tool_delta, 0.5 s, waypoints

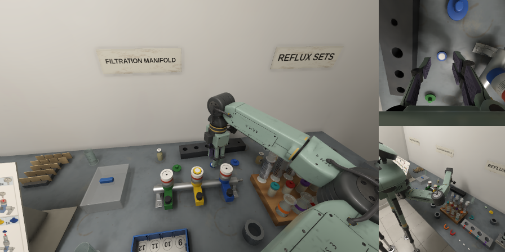R 104 452 438, 0 100 0, 38 0 -93, 46. Base. Camera 1353, 0 55 83, 100 0 0

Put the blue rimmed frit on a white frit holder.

R500500530500500500490 B500500500
